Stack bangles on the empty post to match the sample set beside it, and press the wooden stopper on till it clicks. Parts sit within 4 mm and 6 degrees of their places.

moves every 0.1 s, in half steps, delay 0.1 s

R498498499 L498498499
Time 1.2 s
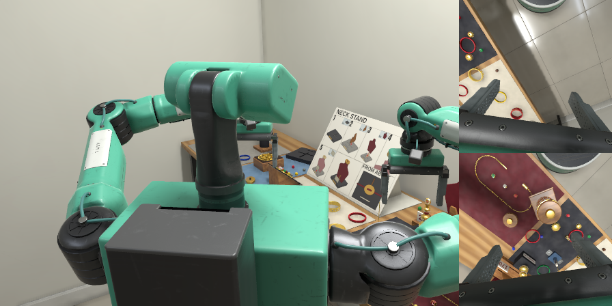C521 R596624479500600500402500521110e648583403 L506614529500600500402500522110e414572511

L502502491498482500500
L510510483496456501500
L515514476496436499500
L515514476496430499500
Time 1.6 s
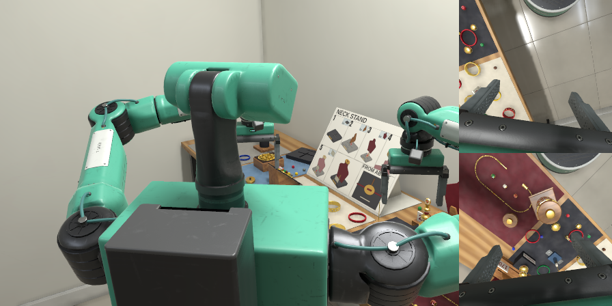C521 R596624479500600500402500521110e648583403 L508616526500600498400500495110e416572511

L515512476496430499500
L515512478495432497500e508490498
L515512478495430497500
L513510478495430497500
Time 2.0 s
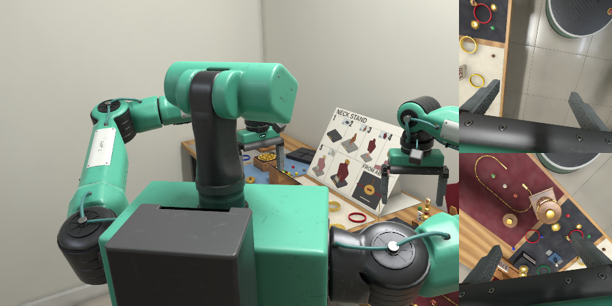C521 R596624479500600500402500521110e648582403 L511619522503600495415500447110e417570511

L514510480497430497500
L514510482497430495465
L514510482497430495500
L512510483497430495500e501488496
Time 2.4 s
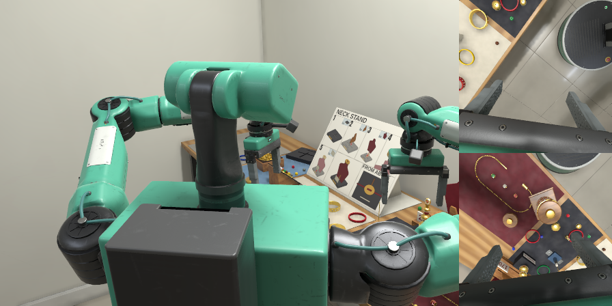C521 R596624479500600500402500521110e648583403 L515622518508600496451500413080e417569510

L512510483499430494500e502482493
L512508483499430494500e502482493
L512510483499430494500e507482494
L513510485501430494500
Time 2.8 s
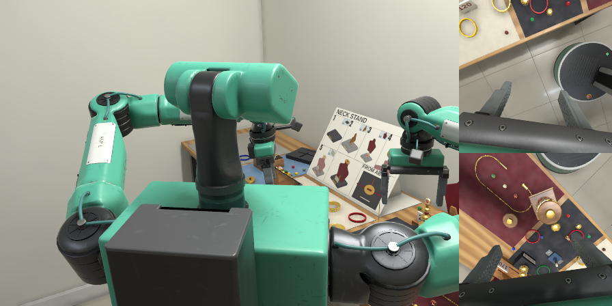C521 R596624479500600500402500521110e648583403 L518624515513599500500500400075e417564509

L513510485501430496500
L513508485501430496500
L513508485503430495500
L510510483503430495500
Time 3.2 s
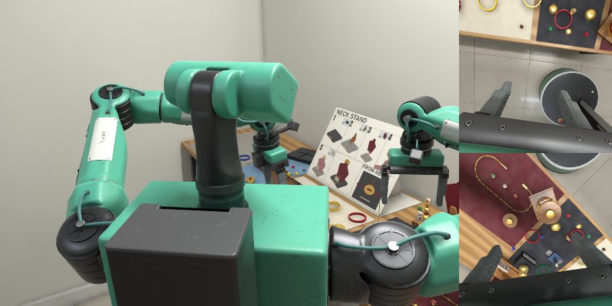C521 R596624479500600500402500521110e648582403 L521627512514599508548500413075e420559507

L510510483503430495500e531466484
L510510483503430495500
L511510485505430497500
L510510483505430497500
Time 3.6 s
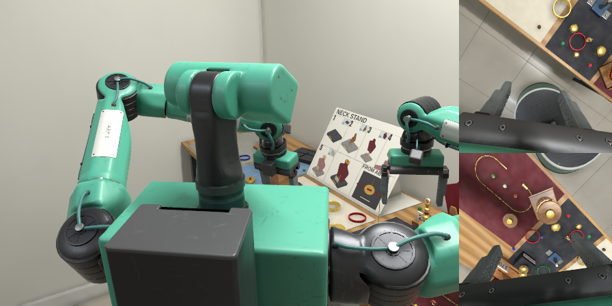C521 R596624479500600500402500521110e648583403 L524629509511598518585500447075e427552503

L510512481504428499500
L512512481504428499500
L511512479504432499500e562472477
L511512479506434499500
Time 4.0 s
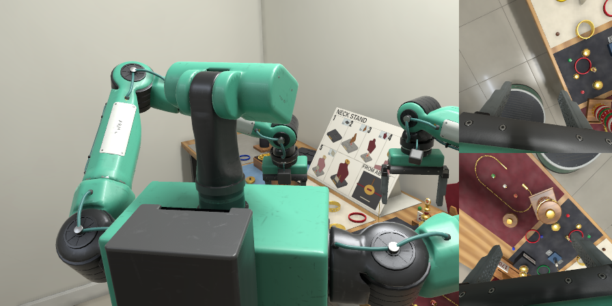C521 R596624479500600500402500521110e648583403 L526632505501597524600500495075e438546499

L506508484504450501500
L502504491502476500500
L497500497500494500500
hold
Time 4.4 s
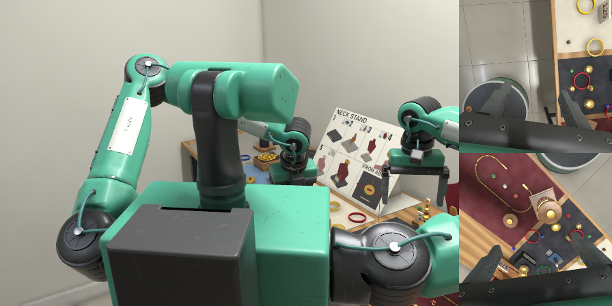C521 R596624479500600500402500521110e648582403 L528634503495597525598500518075e444543496

hold
B501502498
B504507491
B508515482
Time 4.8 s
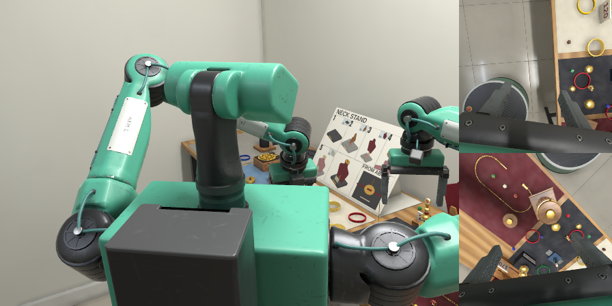C521 R596624478500600501402500522110e648582403 L528634503495597526599500517075e444543497

B512524473
B515531465
B519538457
B523544449
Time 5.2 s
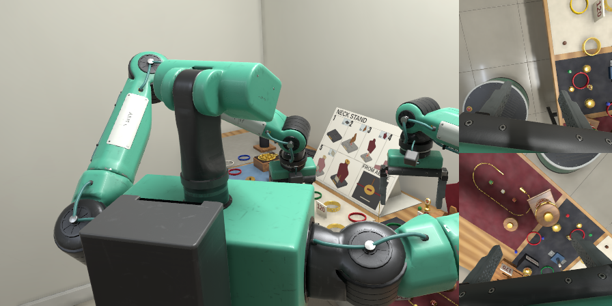C521 R594623476500600500405500531110e638582396 L528634508498597526600500507075e445543510

B526549443
B529553437
B532557433
B534560429
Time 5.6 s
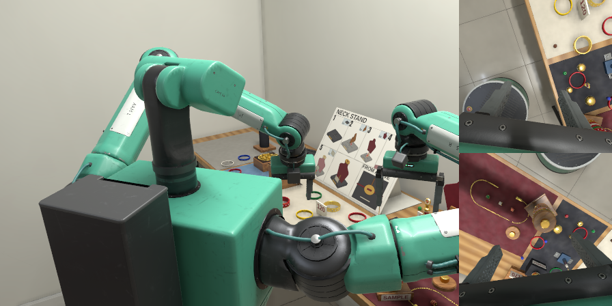C521 R590624472500600501412500548110e619582385 L531634515503597526599500489075e449543532

B535562426
B535563425
B536565423
L498498500 B536564425
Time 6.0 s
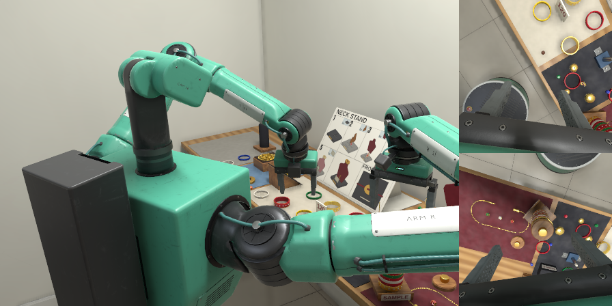C521 R584624469500600501425500566110e594582377 L536634523508597524595500468075e460543557

B535562427
B533559430
B531556434
B529552438
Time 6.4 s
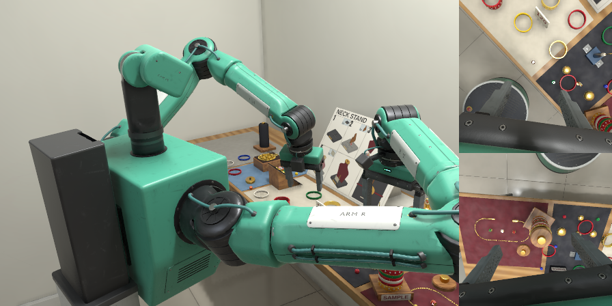C521 R579624467500600500440500580110e569583375 L543634530513597522586500449075e475543579

B525548444
B522542451
B518535459
B515528467
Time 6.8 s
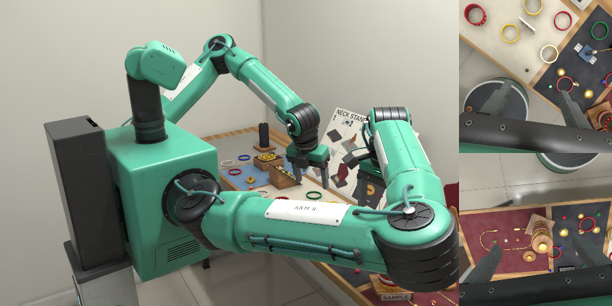C521 R574623466500600500452500588110e551583377 L548634534516597520578500437075e488543592

B510521476
B506513485
hold
hold
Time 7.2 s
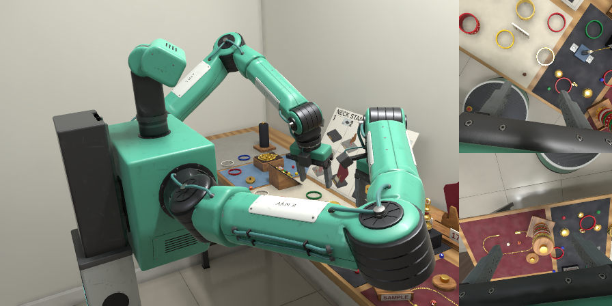C521 R572623466500600500456500590110e545583378 L550634535517597519575500433075e493543596

hold
hold
hold
hold
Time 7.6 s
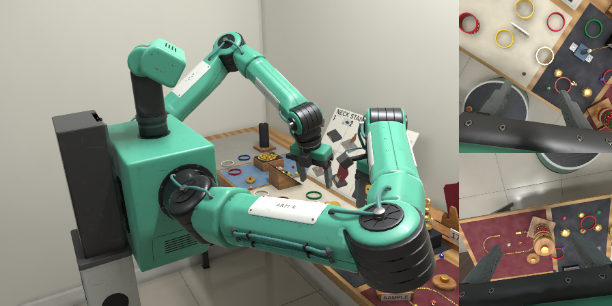C521 R573624465500600500456500590110e545582378 L550634534517597519575500434075e493543596

hold
hold
L512522507506500492500
L527546518515500486500
